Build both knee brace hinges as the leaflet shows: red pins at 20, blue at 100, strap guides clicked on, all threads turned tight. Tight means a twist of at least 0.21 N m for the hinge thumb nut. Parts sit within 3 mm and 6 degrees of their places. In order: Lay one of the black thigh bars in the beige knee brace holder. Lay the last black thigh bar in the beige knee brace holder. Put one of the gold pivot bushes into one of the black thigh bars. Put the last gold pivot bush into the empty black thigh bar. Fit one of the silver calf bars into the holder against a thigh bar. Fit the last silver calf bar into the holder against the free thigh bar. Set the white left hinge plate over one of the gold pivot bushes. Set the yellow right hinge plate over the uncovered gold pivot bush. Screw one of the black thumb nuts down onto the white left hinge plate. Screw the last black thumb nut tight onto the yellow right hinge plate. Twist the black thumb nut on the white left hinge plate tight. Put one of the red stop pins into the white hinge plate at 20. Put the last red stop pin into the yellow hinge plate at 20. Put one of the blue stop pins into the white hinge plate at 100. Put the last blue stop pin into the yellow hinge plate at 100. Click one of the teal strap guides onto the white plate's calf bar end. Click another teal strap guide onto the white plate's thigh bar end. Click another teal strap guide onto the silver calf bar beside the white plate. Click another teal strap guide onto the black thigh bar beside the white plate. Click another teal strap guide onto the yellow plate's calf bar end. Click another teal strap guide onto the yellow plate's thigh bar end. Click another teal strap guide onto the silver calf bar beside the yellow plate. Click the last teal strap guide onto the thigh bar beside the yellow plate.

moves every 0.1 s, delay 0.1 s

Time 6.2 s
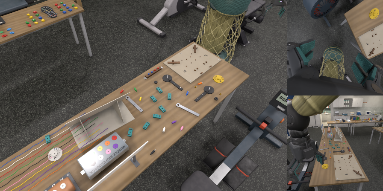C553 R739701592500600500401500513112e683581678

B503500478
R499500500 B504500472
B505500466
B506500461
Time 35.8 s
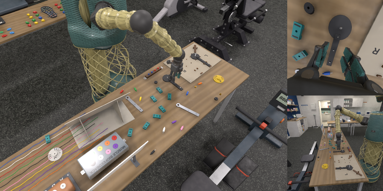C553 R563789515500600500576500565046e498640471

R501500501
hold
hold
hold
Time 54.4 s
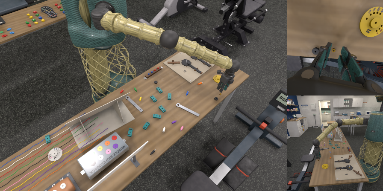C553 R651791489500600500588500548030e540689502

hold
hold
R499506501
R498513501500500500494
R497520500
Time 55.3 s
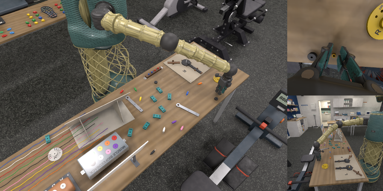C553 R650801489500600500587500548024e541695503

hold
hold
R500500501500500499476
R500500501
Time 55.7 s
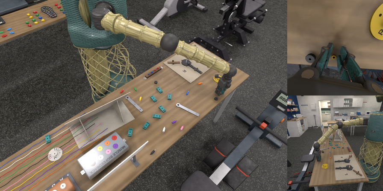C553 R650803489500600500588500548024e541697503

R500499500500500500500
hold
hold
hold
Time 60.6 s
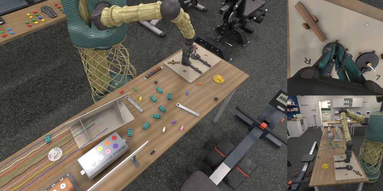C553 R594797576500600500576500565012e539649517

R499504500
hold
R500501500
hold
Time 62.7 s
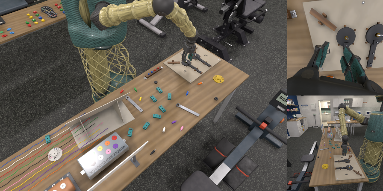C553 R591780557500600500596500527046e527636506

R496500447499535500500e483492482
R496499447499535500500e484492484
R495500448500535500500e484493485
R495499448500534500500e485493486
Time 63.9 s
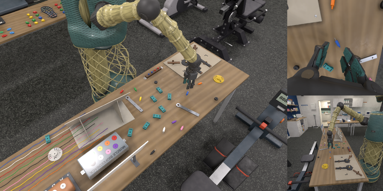C553 R584780486500600501523501403046e507630486

R495500449499535500500
R496500449500534501500
R496500452500531501500
R496502460499526500500
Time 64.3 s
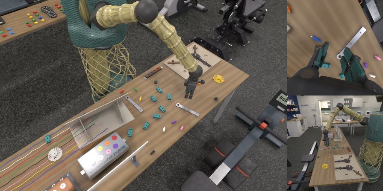C553 R582780463500600501470501404046e504632482

R497506470499520500500
R499515481499513500500e504515494
R499523490499507500500e507518495
R499523496
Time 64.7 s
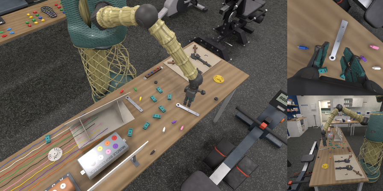C553 R580785451500600500446500416046e504637479

R500515500
R500506502
R500500502
hold
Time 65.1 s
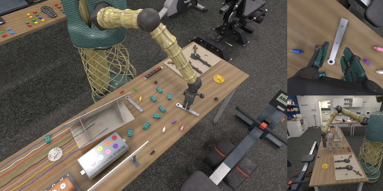C553 R580791450500600500445500416046e507642478

R500500500500501500500
hold
R501499502
R500499502
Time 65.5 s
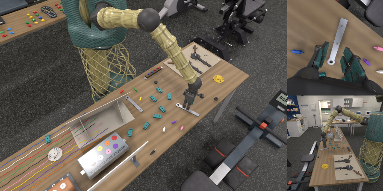C553 R580791450500600500444500417046e507642478

R499499500
hold
hold
R499505501
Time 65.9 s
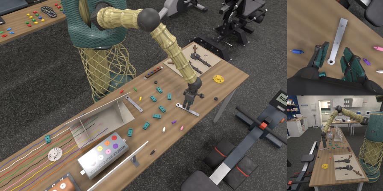C553 R580791450500600500444500417046e507642478

R499512501500499500489
R499519500
R499522499
R499520500
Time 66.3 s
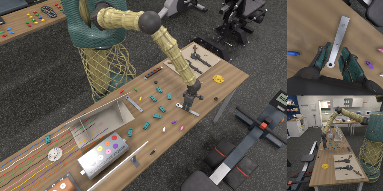C553 R580797450500600500445500416035e509645478

R499514501
R499506501
hold
R500499500
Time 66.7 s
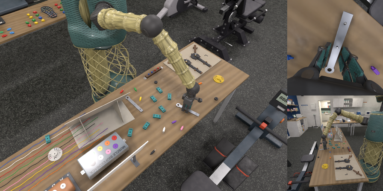C553 R580803450500600500445500416035e511650477

R500499500500500500465
hold
hold
hold
hold
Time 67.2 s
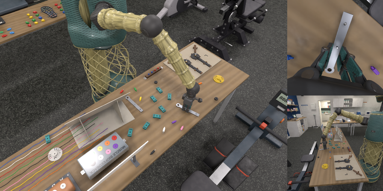C553 R580803450500600500445500416023e511650477

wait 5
R501499501
hold
hold
hold
R499493501
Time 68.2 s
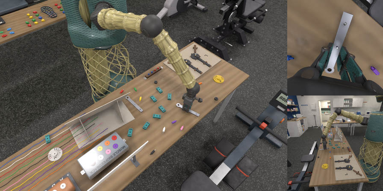C553 R580803450500600500445500416023e511650477

R500485501500500499500
R501472503500499499500
R501463508500498500500
R503460518500494500500e490471508
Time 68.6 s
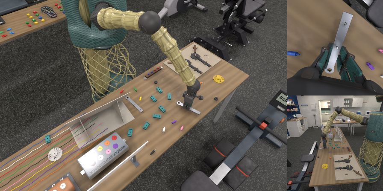C553 R580794451501600500446501416023e509645478

R506463527499490500500e493472511
R509473540499486501500
R512484551500483501500
R514493557500481500500
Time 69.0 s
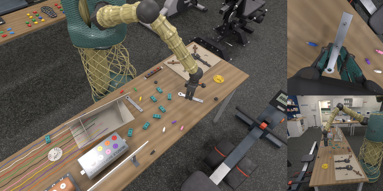C553 R584781465501600499461500408023e506633483

R514498558500479500500
R514500559500478500500e515498519
R514499560501479500500
R514499560501479500500
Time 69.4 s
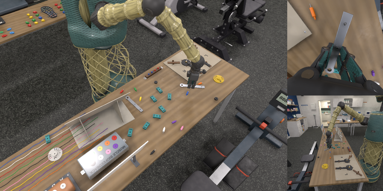C553 R591780490501600499492499400023e513629493

R514499561500479500500
R515499561500479500500
R515499561501479500500e517504522
R513500558501479500500e516505521
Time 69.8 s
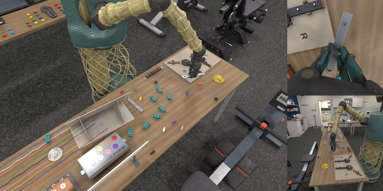C553 R598780517500600499525499403023e521628505

R514500559500479500500e516505524
R514499560500479499500
R514499560500479499500
R514499559501479500500
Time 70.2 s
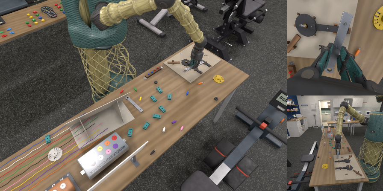C553 R604780543501600499554499416023e529631516

R514499558501479500500
R515499559500479500500e516512525
R514500560500478500500
R514500560501478500500
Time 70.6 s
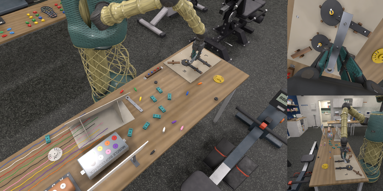C553 R611780569500600499578499438023e537635528

R514500559501479499500
R514499558500480499500
R513499556500480500500e514517528
R511500548501483500500e512517522
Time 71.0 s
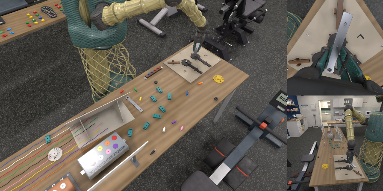C553 R618780595500600499594500466023e544641542

R509502537501487499500e509514519
R506508524500492499500
R503514514500495500500
R501517506
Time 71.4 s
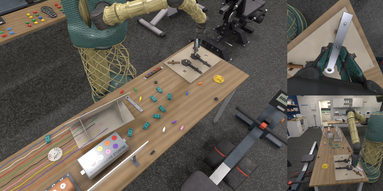C553 R622782609500600499599500483023e548648551

R500514502
R500507500
hold
R500500499
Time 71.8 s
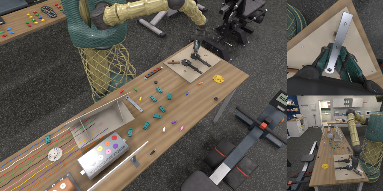C553 R622788610500600500599500484023e550652552

hold
hold
R499499500
hold
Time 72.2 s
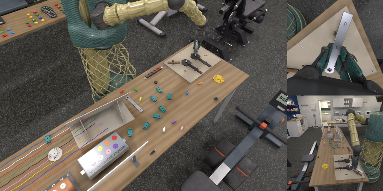C553 R622788610500600500599500484023e550653552

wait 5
R499500500
hold
R500500500
hold
hold
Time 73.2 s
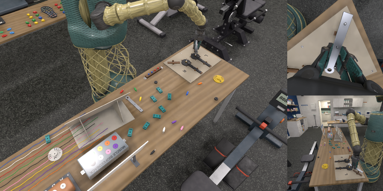C553 R622788610500600500599500484023e550652552

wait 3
R500503501
R501507502500499499500
R501508501502499499500
R500507499504500499500
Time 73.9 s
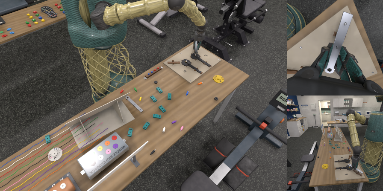C553 R622790610501600500599499485023e551654553

R500503497507500499500
R499500497509500499500
R499499497510500499500
R499499499510500499500
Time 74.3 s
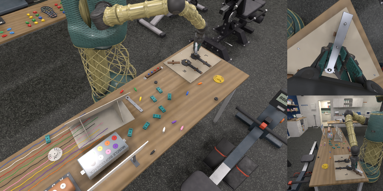C553 R622791609502599511599499485023e550656545

R500499499509500499500
R500498498507500499500
R500499498504500499500
R499499500502500500500
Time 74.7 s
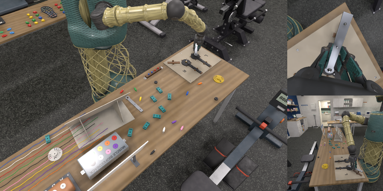C553 R622791608504597522599499485023e549659535

hold
R500500500
hold
hold
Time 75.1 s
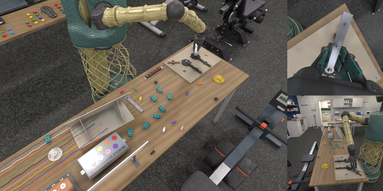C553 R622791608504597523599499485023e549660533

R500499500
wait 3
R500501500
R500503500
R500504500
Re500502499
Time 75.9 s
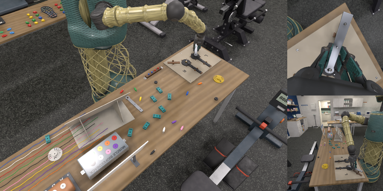C553 R622792608504597523599499485023e549660533

R500501501
R500500502499500500500
R500501503498500500500
R500502503496500500500
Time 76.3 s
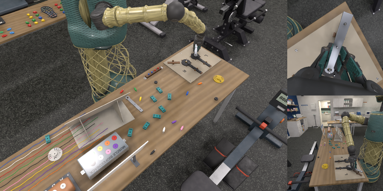C553 R622793609504597523599499485023e549661534

R500504503492500501500
R500505503490500501500
R500506503491500501500
R500506501492500501500e503500521
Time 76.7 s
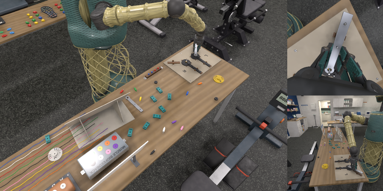C553 R622795610503599513599499485023e551659543

R500506500493501501500
R500505500494501500500
R500504501495500500500
R500504501496500500500
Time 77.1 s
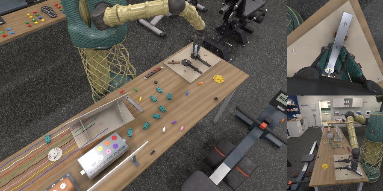C553 R622797610501600502599499484023e552659552

R500503501
hold
R499500499
hold
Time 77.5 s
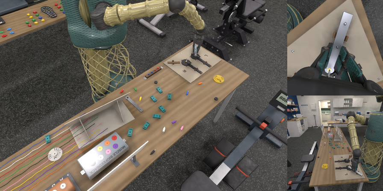C553 R622798610501600499599499484023e552659555

R500501500500500500516
hold
hold
hold
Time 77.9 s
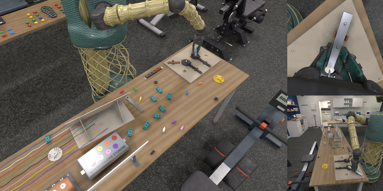C553 R622798610501600499599499484037e553660555

hold
hold
R500494500500500501500
R500486500
R500474500
